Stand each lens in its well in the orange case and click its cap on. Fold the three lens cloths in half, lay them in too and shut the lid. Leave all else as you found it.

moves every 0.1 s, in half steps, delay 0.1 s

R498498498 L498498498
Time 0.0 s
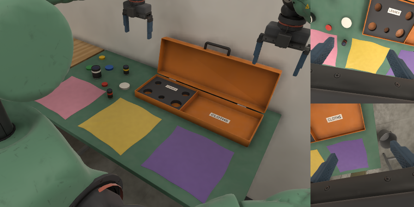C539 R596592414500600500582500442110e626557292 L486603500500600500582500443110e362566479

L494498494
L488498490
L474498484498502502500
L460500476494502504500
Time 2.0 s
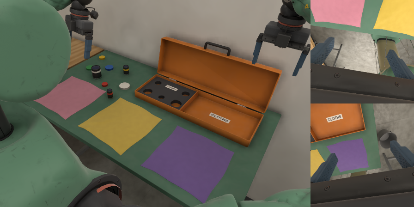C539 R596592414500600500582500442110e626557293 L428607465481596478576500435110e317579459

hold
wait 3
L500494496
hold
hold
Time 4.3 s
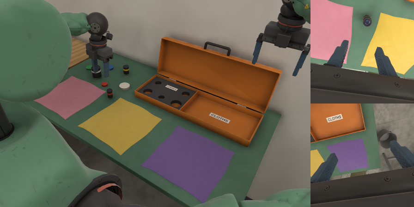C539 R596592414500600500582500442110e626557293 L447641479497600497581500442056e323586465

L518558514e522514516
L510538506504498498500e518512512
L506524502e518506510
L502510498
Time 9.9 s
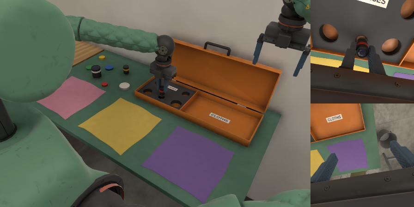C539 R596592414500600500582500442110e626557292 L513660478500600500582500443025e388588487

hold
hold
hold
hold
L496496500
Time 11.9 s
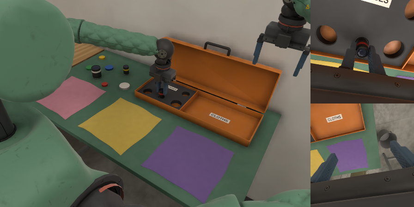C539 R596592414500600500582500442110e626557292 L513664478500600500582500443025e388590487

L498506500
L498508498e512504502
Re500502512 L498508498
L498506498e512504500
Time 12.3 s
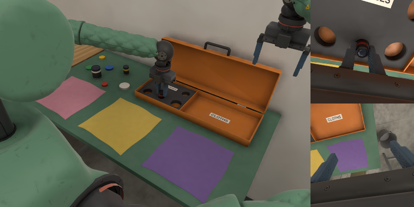C539 R596592414500600500582500442110e626556292 L513666478500600500582500443025e388590487

Re498512514 L496512498e512512502
R498498500 L498498500e510508500
Re502500512 L498498500
Le510512502
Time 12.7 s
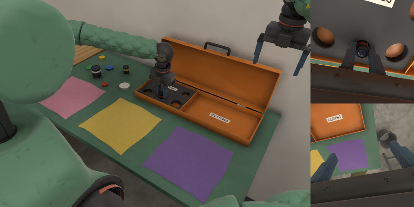C539 R596592414500600500582500442110e626557292 L513667478500600500582500443025e388590487

Re502496512
Re500510512 Le510514500
hold
L500496500500500500519
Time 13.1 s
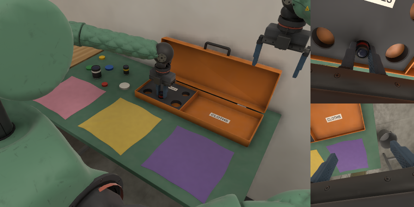C539 R596594414500600500582500442110e626558292 L512668478500600500582500443025e388592487

hold
hold
hold
hold
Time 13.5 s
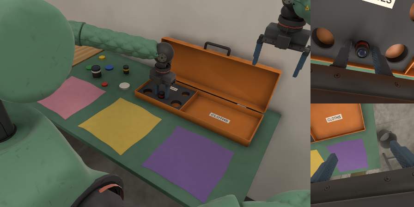C539 R596593414500600500582500442110e626557292 L513668478500600500582500443044e388591487

hold
L498490498
L496478498
L496460498498500500500
L492446502
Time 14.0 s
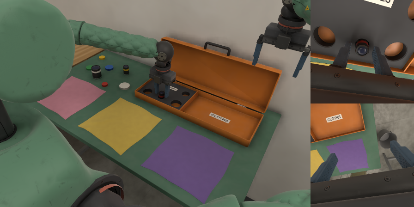C539 R596593414500600500582500442110e626557292 L512665478500600500582500443044e388591487

L472440512
L446444522e454478494
L422464532e432488492
L410484537500500500503e420498489
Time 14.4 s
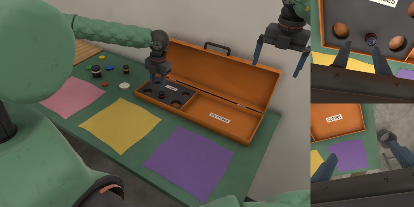C539 R596593414500600500582500442110e626558292 L506654481500600500582500443044e381586486

L406498539
L406504539
L408494541
L406498541e422506478
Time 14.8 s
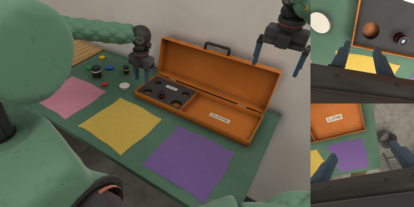C539 R596593414500600500582500442110e626558292 L487654489500600500582500443047e363587482

L406498539e426506476
L406496539e428508474
L406498539e430512472
L408498541500500500503e438510472
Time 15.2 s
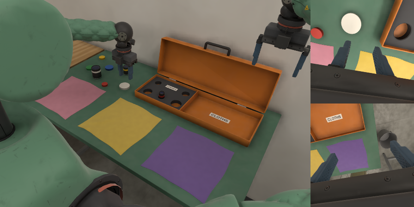C539 R596593414500600500582500442110e626557292 L468654497500600499582500443047e345588477

L406498541e440506470
L410500539
L416514535
L426530530
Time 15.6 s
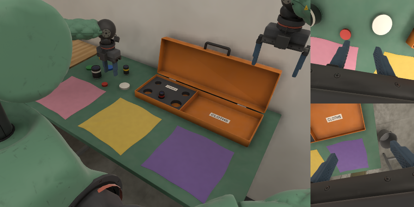C539 R596593414500600500582500442110e626557292 L449655506500600499582499443050e330589469

L450544520
L476548508
L494540500
R502498496 L500526498
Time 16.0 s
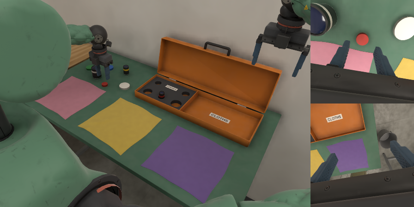C539 R596593414500600500582500442110e626557292 L440664509500600499582499443050e322593465

L500510498
hold
hold
hold
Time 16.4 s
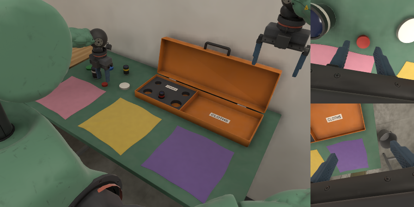C539 R596593414500600500582500442110e626557292 L440667509500600499582499443050e322594465

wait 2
L504496496
hold
L504494496
hold
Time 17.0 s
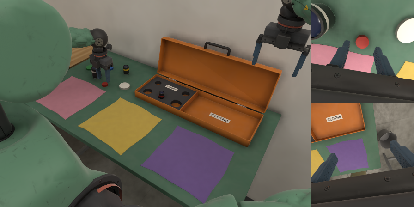C539 R596593414500600500582500442110e626557292 L440667509500600499582499443050e323594465

hold
hold
L500500498
L500502498
L500508498e516496508
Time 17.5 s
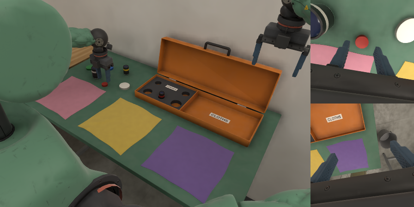C539 R596593414500600500582500442110e626557292 L440667509500600499582499443050e323594465

L500514498500500500497
L500520498
L500526498502500500500
L500524498
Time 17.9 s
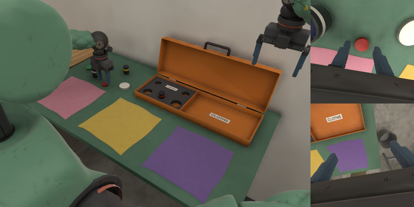C539 R596593414500600500582500442110e626558292 L440670509500600499582499443047e323593465

L500518498
L500510498
L500506498
hold
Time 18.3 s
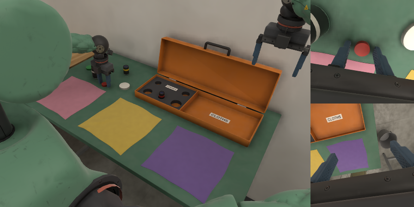C539 R596593414500600500582500442110e626557293 L440675509500600500582500443047e324595465

hold
hold
L500496496500500500492
hold
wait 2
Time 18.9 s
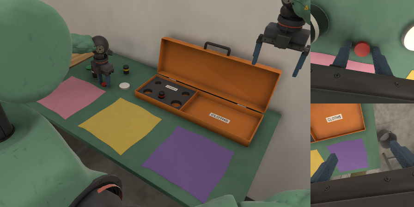C539 R596593414500600500582500442110e626558292 L440675509500600500582500443039e324595465

L500496498500500502492
hold
L500496498500500500492
hold
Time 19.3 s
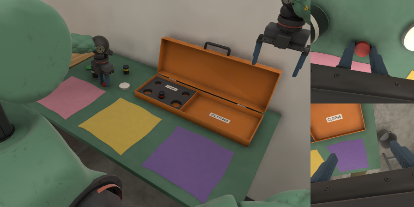C539 R596593414500600500582500442110e626558292 L440675509499600500582500443031e324595466

L500496498500500500492
hold
hold
hold
L500490498
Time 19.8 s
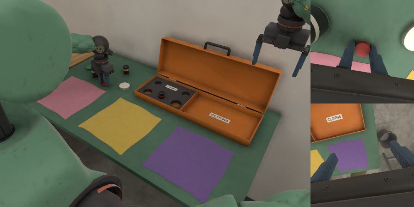C539 R596593414500600500582500442110e626558292 L440675509500600500582500443030e324595466

L500478498
L500460496
L502442496502500500500
L510422494
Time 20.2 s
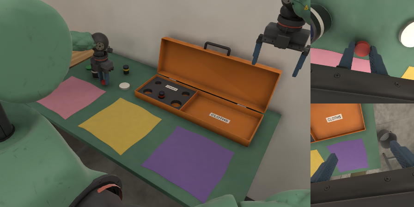C539 R596593414500600500582500442110e626558292 L440670509500600500582500443030e323594465

L524412488e518478512
L550430476e544474526
L574458466500500500500
L590484459
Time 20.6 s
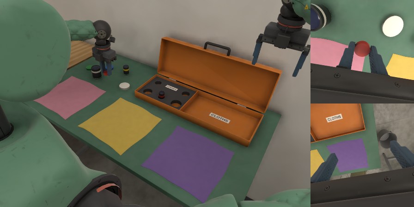C539 R596593414500600500582500442110e626557292 L447656506500600501582500443030e326590467

L592492457
L594496455
L592496455e590494539
L592494455e594494537
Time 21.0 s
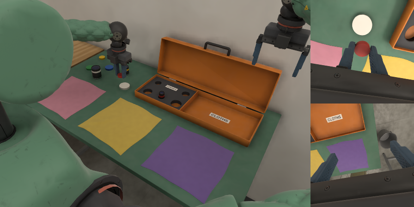C539 R596593414500600500582500442110e626558293 L466655498500600500582501443030e340589474

L594496455e596494535
L592496457e598500531
L590498459e598500527
L594498457e602504525
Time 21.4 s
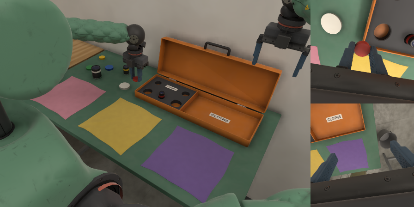C539 R596593414500600500582500442110e626557292 L485654490500600500582501443030e357587481

L594494457500500498500e602496521
L590496457
L586500457
L570512466
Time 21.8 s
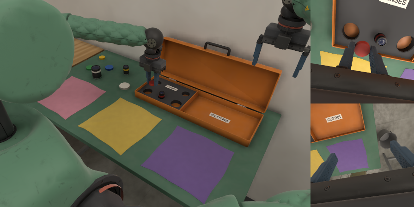C539 R596593414500600500582500442110e626557292 L504654482500600500582500443030e376586485

L546526478
L520528490
L506520496
L498510500
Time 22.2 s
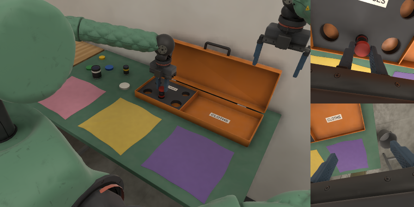C539 R597593414500600500582500442110e626557292 L513659478500600500582500443030e387588486

hold
hold
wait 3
L496498500
L494498500
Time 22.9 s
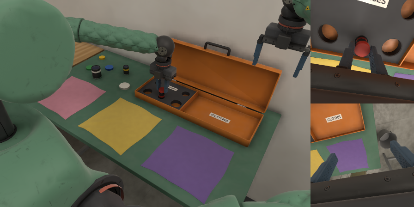C539 R596593414500600500582500442110e626557292 L513660478500600500582500443030e387589487

hold
hold
hold
Le512496500
L498500498
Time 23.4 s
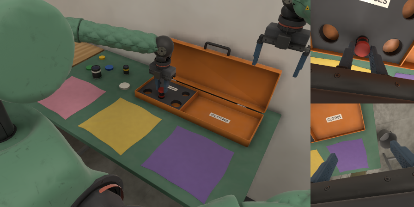C539 R596593414500600500582500442110e626557292 L512660478500600500582500443030e387589487

L500502498
L500500498
L498502498
L498504500
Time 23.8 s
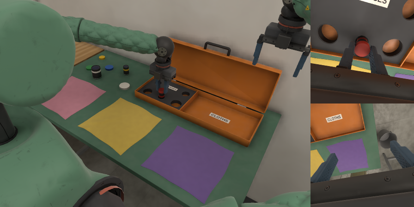C539 R596593414500600500582500442110e626558292 L513661478500600500582500443030e387588486

L498504500
L498504500
L498504498
L498504498
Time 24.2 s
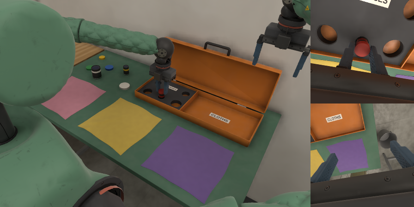C539 R596593414500600500582500442110e626558292 L513662478500600500582500443030e387589487

L498504498
L498504500
L498506500
L498498498
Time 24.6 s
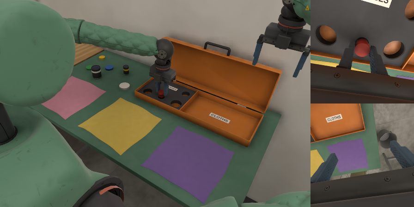C539 R596593414500600500582500442110e626558292 L513664478500600500582500443030e388590487

hold
hold
hold
hold
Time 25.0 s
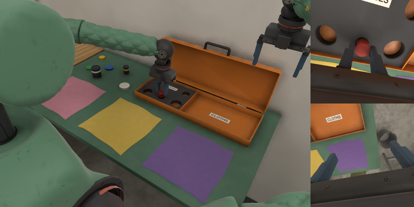C539 R596593414500600500582500442110e626558292 L513664478500600500582500443030e388590487

hold
L498498500
L498500500
hold
L498504498
hold
L498506498
L498508500
L498510500
L498512500
L498514500
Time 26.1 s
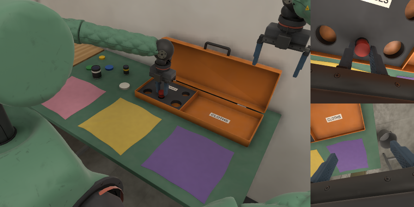C539 R596593414500600500582500442110e626558292 L513664478500600500582500443030e388590487

L498516498
L498516498
L498518498
hold
